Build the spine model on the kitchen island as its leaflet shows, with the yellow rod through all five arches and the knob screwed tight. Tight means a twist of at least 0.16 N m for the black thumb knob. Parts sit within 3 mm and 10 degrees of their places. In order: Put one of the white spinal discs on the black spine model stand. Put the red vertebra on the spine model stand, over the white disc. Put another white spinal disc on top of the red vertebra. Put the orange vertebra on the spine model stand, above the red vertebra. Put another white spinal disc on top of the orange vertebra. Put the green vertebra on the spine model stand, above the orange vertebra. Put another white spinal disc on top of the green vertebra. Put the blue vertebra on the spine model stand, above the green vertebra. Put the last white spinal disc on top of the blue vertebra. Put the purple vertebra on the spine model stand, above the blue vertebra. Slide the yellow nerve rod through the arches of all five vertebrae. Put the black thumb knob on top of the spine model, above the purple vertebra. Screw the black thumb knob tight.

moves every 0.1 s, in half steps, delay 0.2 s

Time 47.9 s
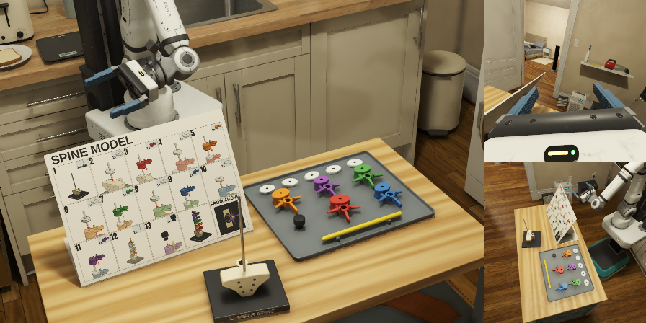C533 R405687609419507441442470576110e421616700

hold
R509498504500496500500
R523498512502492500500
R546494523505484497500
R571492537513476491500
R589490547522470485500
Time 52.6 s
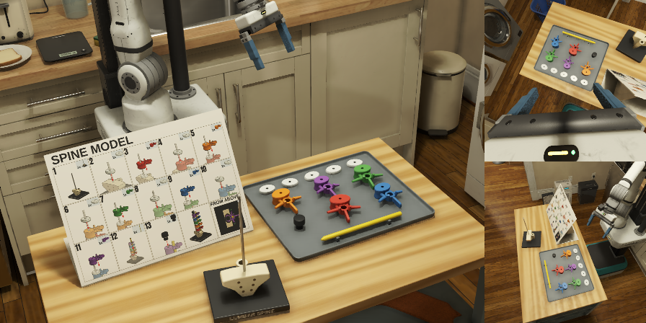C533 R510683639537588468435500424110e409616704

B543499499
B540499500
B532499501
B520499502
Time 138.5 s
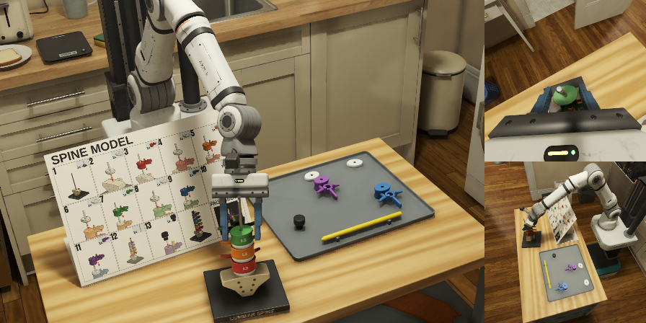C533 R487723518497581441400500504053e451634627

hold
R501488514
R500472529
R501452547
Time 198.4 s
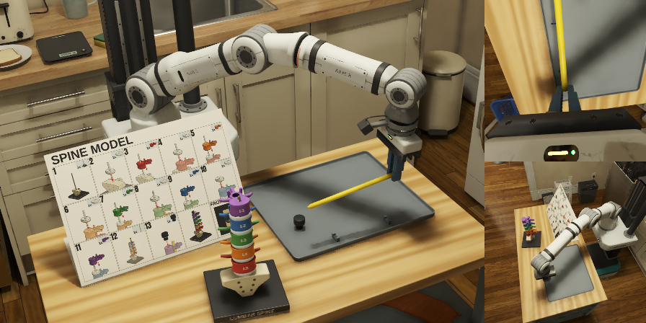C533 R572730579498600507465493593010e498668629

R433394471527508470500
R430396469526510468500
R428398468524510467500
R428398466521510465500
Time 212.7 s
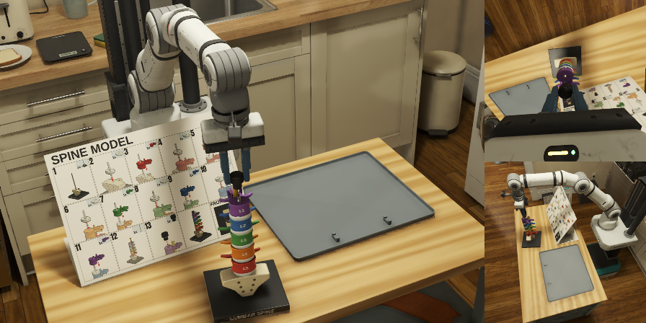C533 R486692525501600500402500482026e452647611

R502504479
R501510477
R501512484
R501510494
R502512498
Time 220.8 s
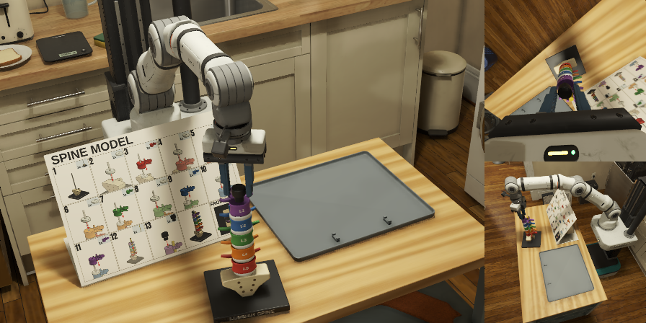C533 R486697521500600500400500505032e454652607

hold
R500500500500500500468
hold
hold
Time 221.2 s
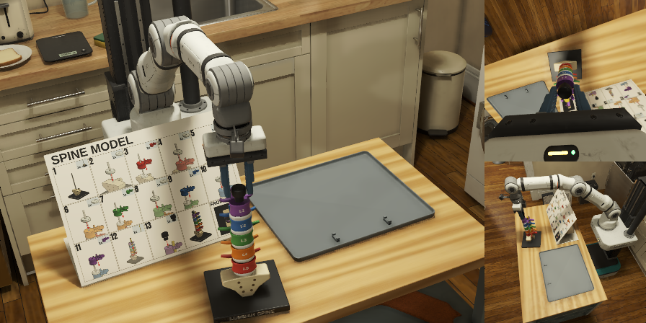C533 R486697521500600500402500483032e454652607

hold
R498500500500508500500
R498500500500546500500
R498500500500590502500
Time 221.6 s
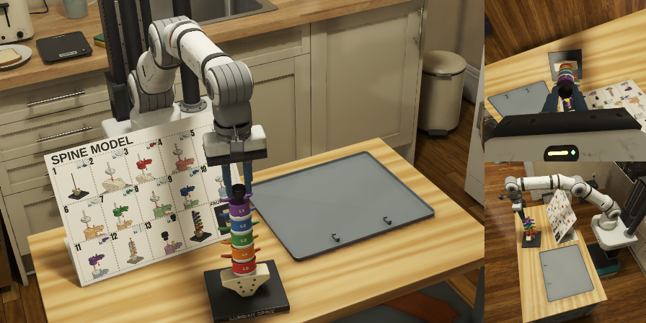C533 R486696521500600500401500483026e454652607

R498500500500614502500
R498500500500620502500
R498500500501620504500
R498500500503620504500
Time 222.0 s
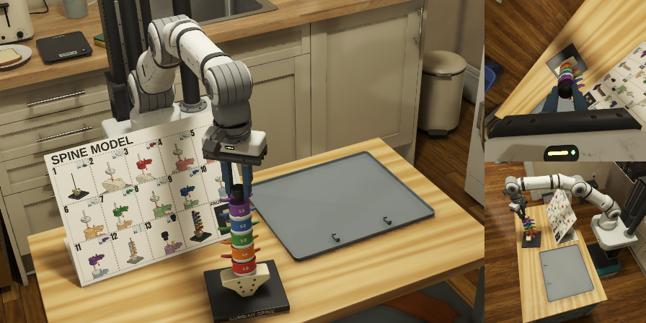C533 R486696521501600500409501542026e454652607

R498500500503620504500
R498500500503620504500
R498500500503620504500
R498500500502620502500
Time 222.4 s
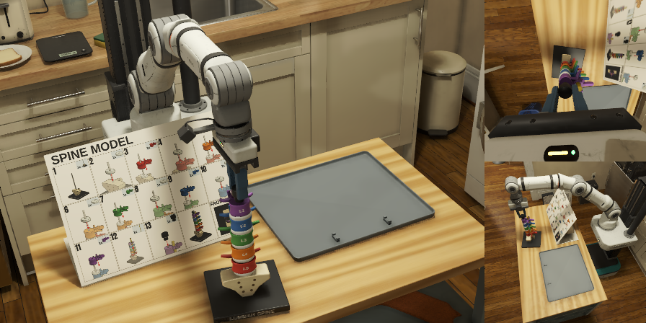C533 R486696521501600499471501596026e453652607

R498500500502620502500
R498500500502620502500
R498500500502620502500
R498500500504620501500
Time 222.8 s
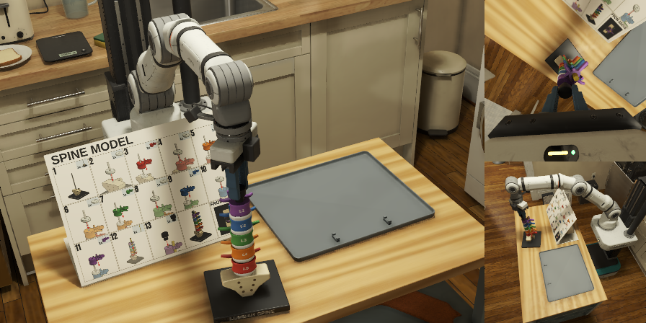C533 R486696521501600499551501586026e453651608

R498500500504620501500
R498498500502620502500
R498498500502622502500
R498498500502622502500
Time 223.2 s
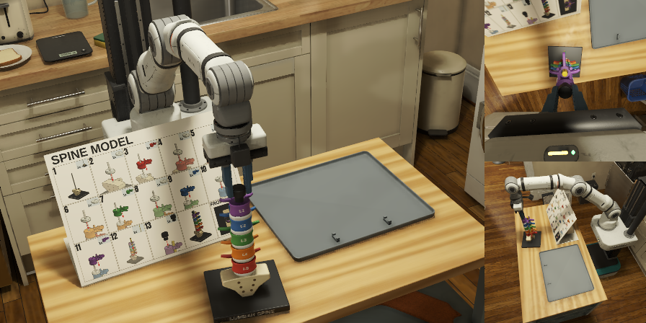C533 R486696521500600500598500519026e454652607

R498498500500620502500
R498498500500620502500
R498498500503620504500
R498498500503620504500
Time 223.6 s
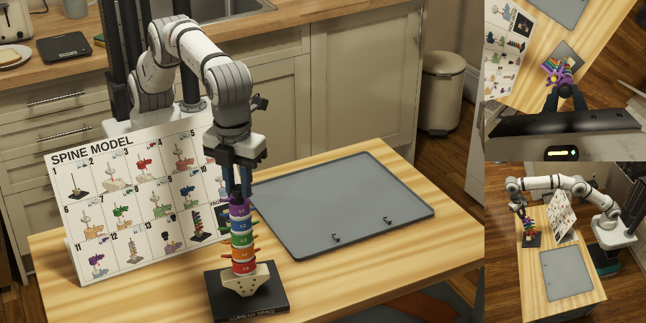C533 R486696521501600500580499440026e453652607

R498498500503620504500
R498498502503620504500
R498498502503620504500
R498498502504620501500
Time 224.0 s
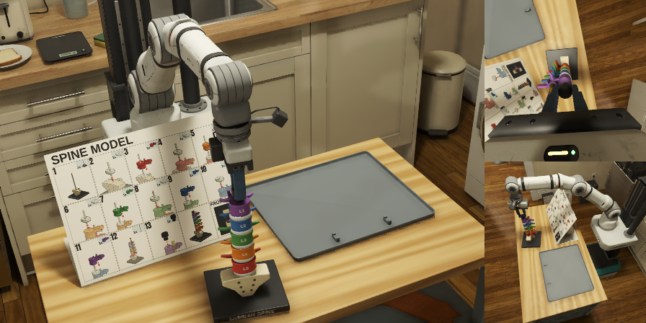C533 R486696521501600499508499400026e453652607

R498498502504620501500
R498498500504612501500
R498498500504574501500
R498498500502532500500
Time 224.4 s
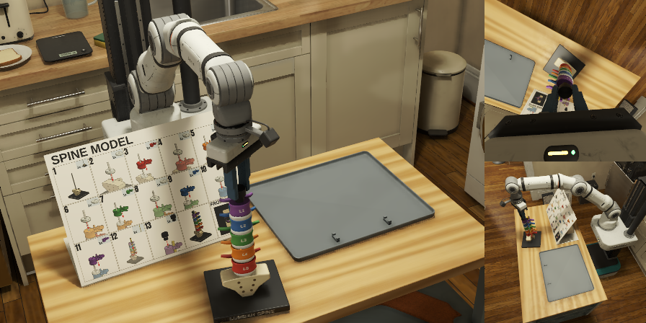C533 R486696521500600499432499427026e454651608

hold
hold
R498498500
hold
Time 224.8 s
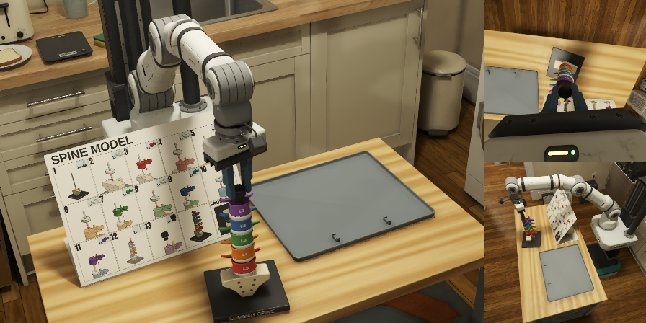C533 R486696521500600499417499445026e454652607

hold
R498498500502498498515
R498498500502498498506
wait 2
R500500502502474500500
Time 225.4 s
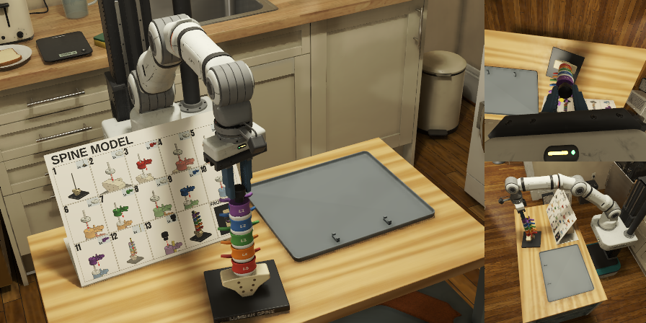C533 R486696521500600499417499445028e454652607

R502500502500430500500
R500500500500394498500
R500500500500382498500
R498500500500380498500
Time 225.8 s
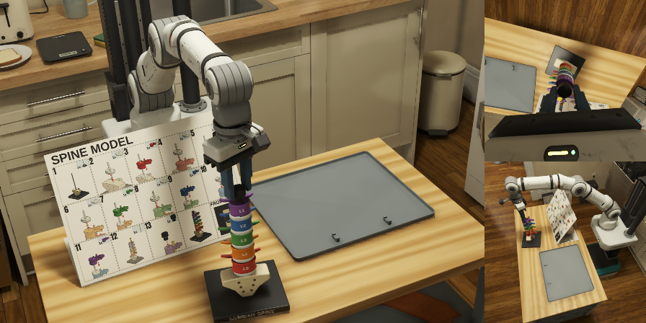C533 R486696521500600500430500429032e454652607

R500500500500380498500
R500498502500380498500
R500498500500380498500
R500498500500380498500
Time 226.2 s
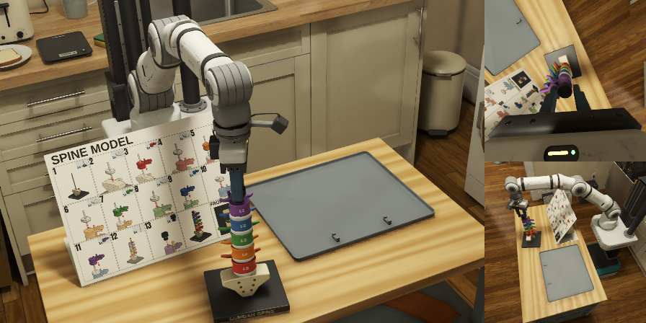C533 R486696521500600500506500400032e454652607

R500500500498380498500
R500500500498380498500
R500498502500380500500
R500500500500380500500
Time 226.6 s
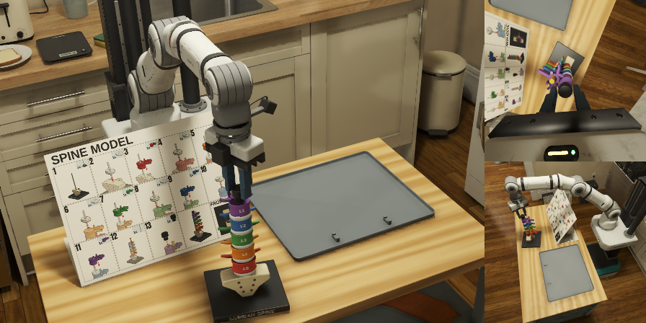C533 R486696521501600500578500437032e454652607

R500502500500380498500
R498500502500380498500
R498498502500380498500
R500498500498380498500
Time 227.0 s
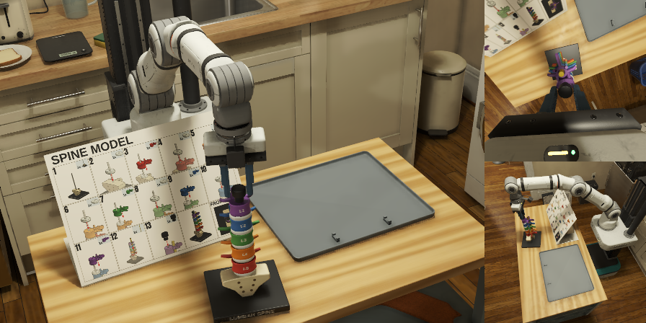C533 R486697521500600500599500516032e454652607

R500498500498380498500
R500498500498380498500
R500500500500380500500
R500502500500380500500
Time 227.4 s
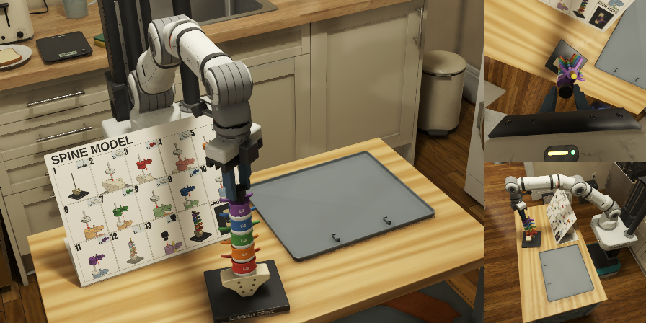C533 R486696521500600500554500584032e454652607

R500500500500380498500
R500498502500380498500
R498498500498380498500
R500500500498380498500
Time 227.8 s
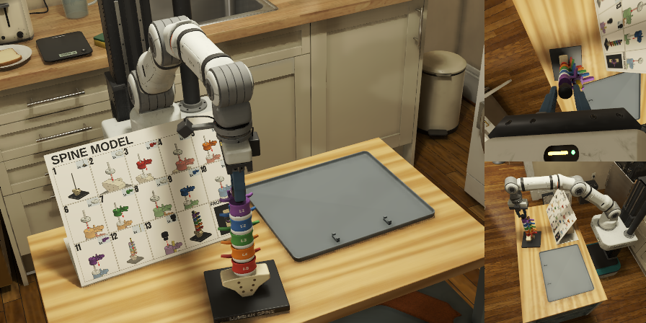C533 R486696521500600500474500597032e454652607

R500500500500380498500
R500500500500380498500
R500500500500380498500
R498498500498404498500
